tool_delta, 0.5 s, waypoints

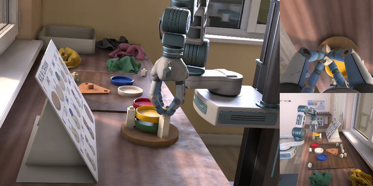R 115 395 1095, 0 100 0, -57 0 82, 18, tips 0 -19 157, 19 0 157, 0 18 158, -19 0 157. Camera 509, 3 31 95, 100 -9 0

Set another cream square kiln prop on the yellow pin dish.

R500511465500500500532t500483500i517500500m500519499r483500500
